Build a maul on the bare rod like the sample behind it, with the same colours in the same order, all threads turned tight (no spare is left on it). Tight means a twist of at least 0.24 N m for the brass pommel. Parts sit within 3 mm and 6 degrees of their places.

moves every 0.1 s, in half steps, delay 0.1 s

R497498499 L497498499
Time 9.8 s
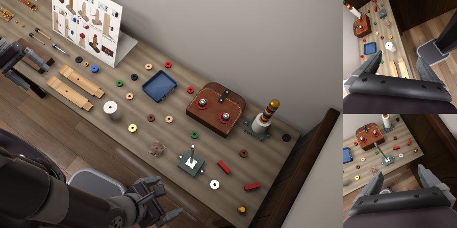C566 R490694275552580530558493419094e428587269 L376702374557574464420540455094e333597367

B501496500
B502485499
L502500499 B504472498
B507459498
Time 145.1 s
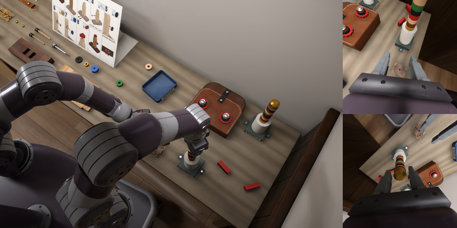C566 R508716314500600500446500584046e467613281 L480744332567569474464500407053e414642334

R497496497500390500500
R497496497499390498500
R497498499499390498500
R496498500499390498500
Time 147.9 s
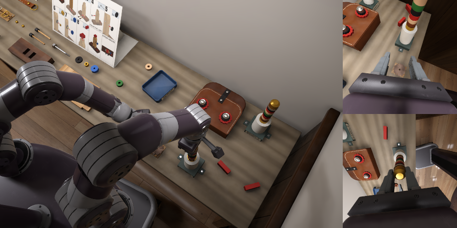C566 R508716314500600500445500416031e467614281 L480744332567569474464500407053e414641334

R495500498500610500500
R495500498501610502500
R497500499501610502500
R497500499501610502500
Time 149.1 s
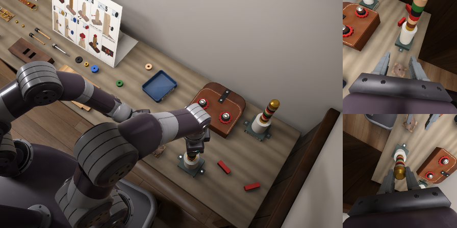C566 R508716314500600499502501600031e467614281 L480744332567569474464500407053e414642334

R496500500503610501500
R496500500503610501500
R496500500502610499500
R496500500500610500500
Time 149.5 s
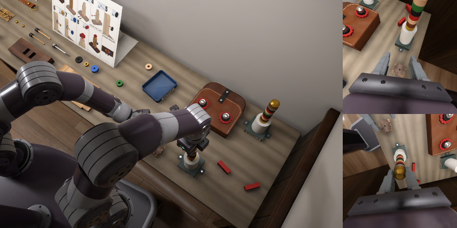C566 R508716314500600500575500566031e467614281 L480744332567569474464500407053e414642334

R496500500501610502500
R497500499503610501500
R497500499502610499500
R496498500500608500500
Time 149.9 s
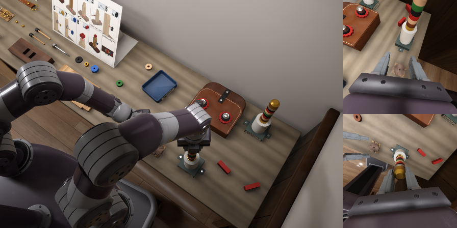C566 R508716314500600500599500489031e467614281 L480744332567569474464500407053e414642334

R496498500500572500500
R497498499500528500500
hold
hold
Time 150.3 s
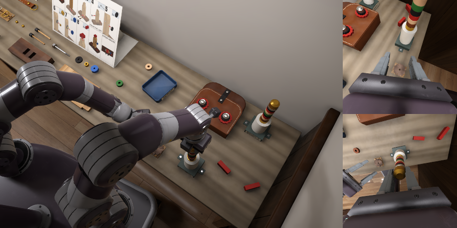C566 R508716314500600500580500440031e467614281 L480744332567569474464500407053e414642334

R496498500500500500515
hold
R497498499500498500500
R497498499500464500500
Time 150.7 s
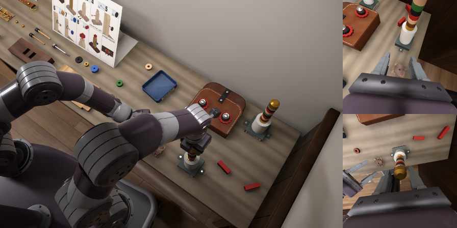C566 R508716314499600500580500440046e467614281 L480744332567569474464500407053e414642334

R497498499499420498500
R497498499501396497500
R497498497500390500500
R497498497500390500500
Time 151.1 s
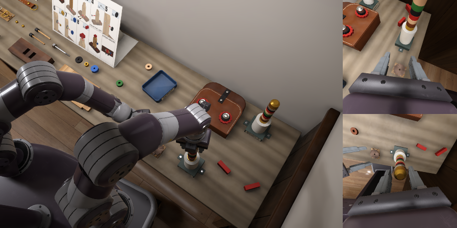C566 R508716315500600500599500485046e467614281 L480744332567569474464500407053e414642334

R497498499500390500500
R497498499499390498500
R496498500499390498500
R496498500500390500500
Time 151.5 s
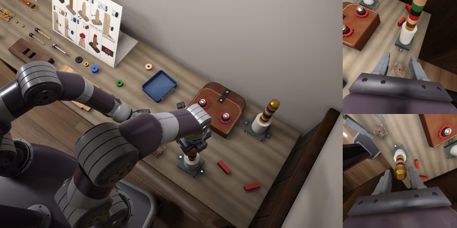C566 R508716314500600500578500563046e467614281 L480744332567569474464500407053e414642334

R497498499500390500500
R497498497500390500500
R497498497499390498500
R497498499499392498500
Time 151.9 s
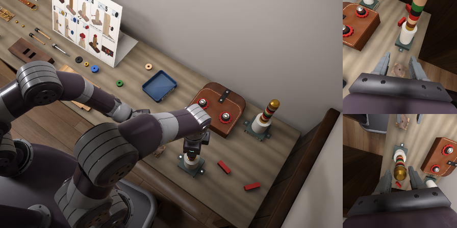C566 R508716314500600500505500600046e467614281 L480744332567569474464500407053e414642334

R497496499499390498500
R497496499500390500500
R497498499500390500500
R497498499499392498500
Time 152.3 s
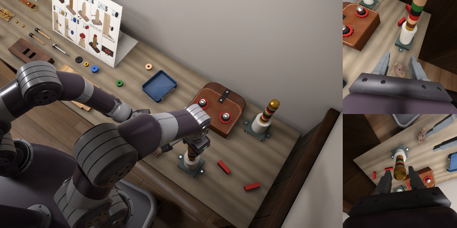C566 R508716314500600500430500572046e467614281 L480744332567569474464500407053e414642334

R497498497499392498500
R495498498499390498500
R496498500499390498500
R497498499499390498500
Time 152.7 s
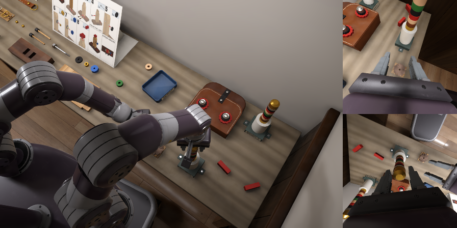C566 R508716314500600500400500497046e467614281 L480744332567569474464500407053e414642334

R497498499499390498500
R497498499500390500500
R497498499500390500500
R497498499499390498500
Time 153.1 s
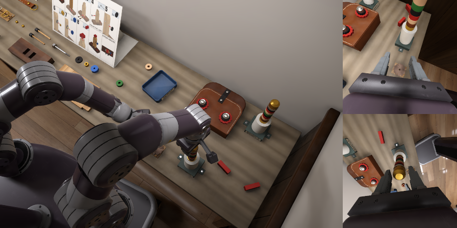C566 R508716315500600500435500424046e467614281 L480744332567569474464500407053e414642334

R497498497499390498500
R497496497499390498500
R497498499500394500500
R496498500500428500500
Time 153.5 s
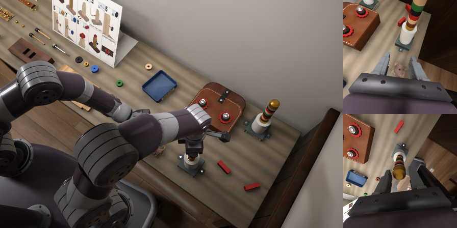C566 R508716314500600500512500401046e467614281 L480744332567569474464500407053e414642334

R497498499502472499500
hold
R497498499500500500460
R496498500500500500460
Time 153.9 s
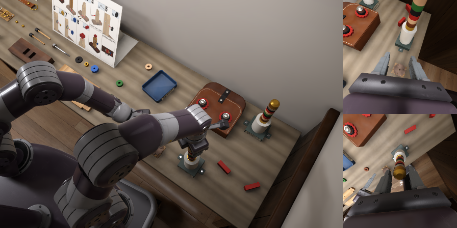C566 R508716314500600500543501410046e467614281 L480744332567569474464500407053e414642334

R496498500500500500490
R497498499500500500490
R497498499500504500490
R497498499500536500500
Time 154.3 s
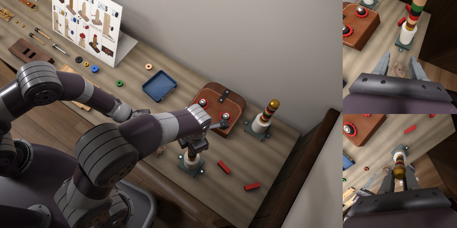C566 R508716314499600500543500410032e467614281 L480744332567569474464500407053e414642334

R496498500500578500500
R495498498500602500500
R497498497500606500500
R497498497501608502500
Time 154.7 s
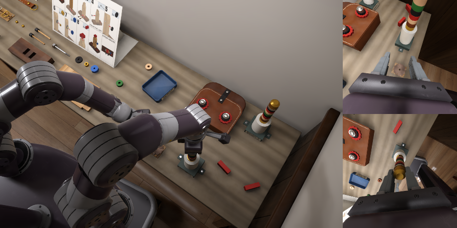C566 R508716314500600500485500401032e467614281 L480744332567569474464500407053e414642334

R497498499501608502500
R497498499500608500500
R497498499500608500500
R497498497500606500500
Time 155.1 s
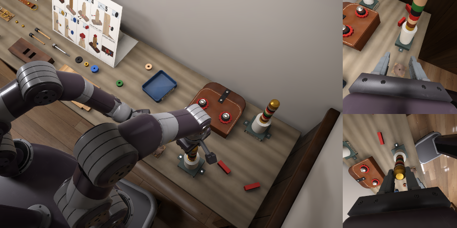C566 R508716315500600500418500443031e467614281 L480744332567569474464500407053e414641334

R497498497501606502500
R497498497501608502500
R496498500501608502500
R496498500501606502500
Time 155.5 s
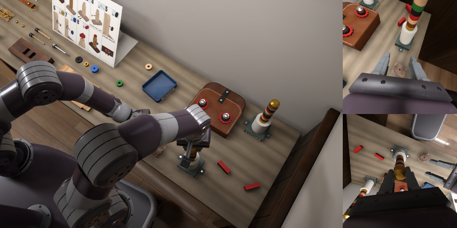C566 R508716314500600500402500520031e467614281 L480744332567569474464500407053e414641334

R496498500501606502500
R496498500501608502500
R496498500501608502500
R495498498501606502500
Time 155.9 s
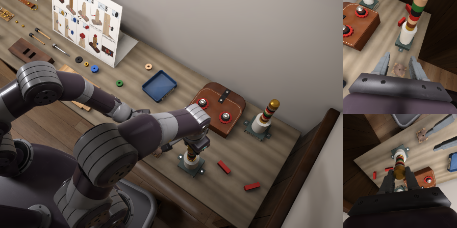C566 R508716314501600500447501585031e467614281 L480744332567569474464500407053e414641334

R495498498503606501500
R497498499503608501500
R497498499501608502500
R496498500501608502500
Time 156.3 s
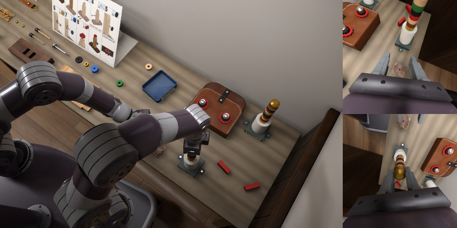C566 R508716314500600500524500597031e467614281 L480744332567569474464500407053e414641334

R496498500502608499500
R496498500502608499500
R497498499502606499500
R497498499503606501500
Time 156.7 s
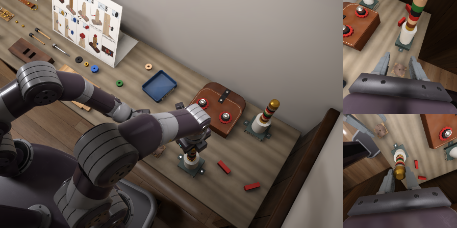C566 R508716314500600499587500550031e467614281 L480744332567569474464500407053e414641334

R497498499501606502500
R497498499500574500500
hold
R496498500500508500500
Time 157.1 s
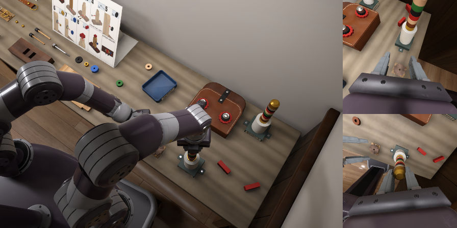C566 R508716314500600500600500492032e467614281 L480744332567569474464500407053e414642334

hold
R495498498500504500527
hold
hold
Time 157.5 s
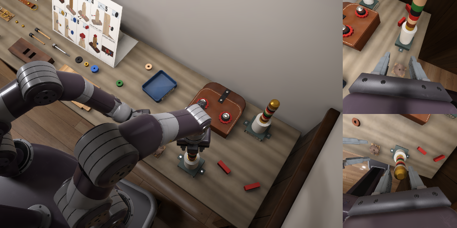C566 R508716314500600500600500491058e467614281 L480744332567569474464500407053e414641334

hold
R499496498
R497480499
R497460499
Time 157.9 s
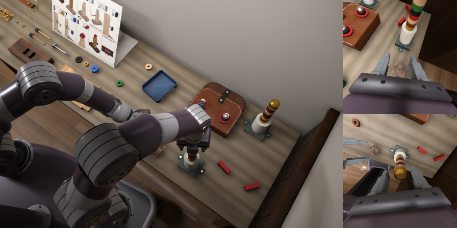C566 R508716314499600500599501490059e467614281 L480744332567569474464500407053e414642334

R495442489
R494430477
R492444449e465476463 Le499500498
R490470421
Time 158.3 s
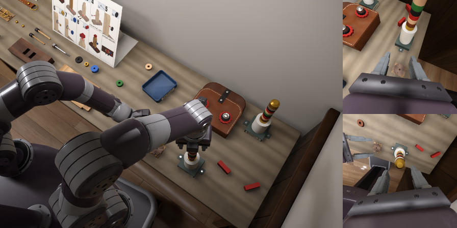C566 R508703311500600500599500490059e461611276 L480744332567569474464500407053e414641334

R489488410
R488496413
R488498426
R490500445
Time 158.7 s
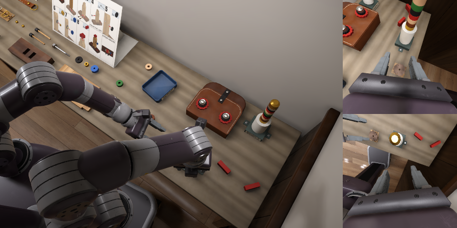C566 R506701293500600501599501490059e453608268 L480744332567569474464500407053e414642334

R494500468
hold
hold
hold
